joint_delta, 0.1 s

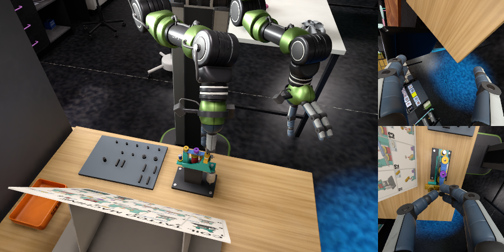R joints -40 25 79 -18 -72 -150, 547 137 1052, -6 -1 -100, -98 -18 6, 4, tips 0 -14 145, 12 6 146, -12 9 147. L joints 29 -16 118 0 -97 0, 413 404 1009, 61 33 -72, -63 -34 -70, 126, tips 0 75 145, 12 -74 147, -12 -74 147. Torso joints 816. Base. Camera 952 165 1533, -68 -13 -72, -20 98 1

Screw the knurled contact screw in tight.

R476543431341353859496t500508496i500496497m500491497 Li500500500m500500500 B500500500
